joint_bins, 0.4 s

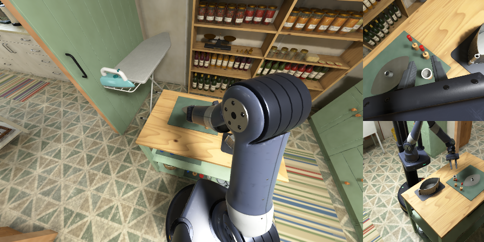R joints -49 36 100 110 -48 119, 481 254 963, 71 -24 -66, -31 -95 0, 33. Torso joints 508. Base. Camera 4 191 1524, 51 29 -81, 49 -87 0

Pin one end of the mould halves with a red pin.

134 134 124 123 133 129 76 128 128 128 128
